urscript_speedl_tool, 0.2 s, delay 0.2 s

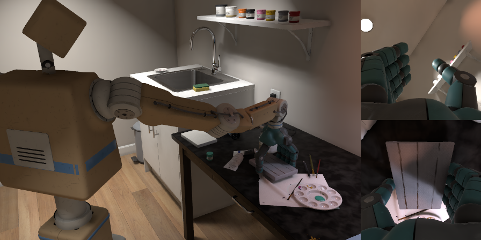R 372 732 1269, 2 100 1, 90 -2 43, 119, tips 0 -75 180, 43 70 184, 14 70 184, -14 70 184, -43 70 184. L -443 433 1586, 57 -82 -3, 79 56 -26, 55, tips 0 42 181, 43 -39 184, 14 -39 184, -14 -39 184, -43 -39 184. Camera 1525, -2 37 93, 100 5 0

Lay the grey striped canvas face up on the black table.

speedl(in_tool([-0.001, 0.002, -0.002, 0.00, 0.00, 0.00]), a=5) # right
rq_move(84) # right
set_thumb([0.000, 0.000, 0.000]) # right
set_index([0.000, 0.000, 0.000]) # right
set_middle([0.000, 0.000, 0.000]) # right
set_ring([0.000, 0.000, 0.000]) # right
set_little([0.000, 0.000, 0.000]) # right
speedl(in_tool([0.000, 0.000, 0.000, 0.00, 0.00, 0.00]), a=5) # left
rq_move(165) # left
set_thumb([0.000, 0.000, 0.000]) # left
set_index([0.000, 0.000, 0.000]) # left
set_middle([0.000, 0.000, 0.000]) # left
set_ring([0.000, 0.000, 0.000]) # left
set_little([0.000, 0.000, 0.000]) # left
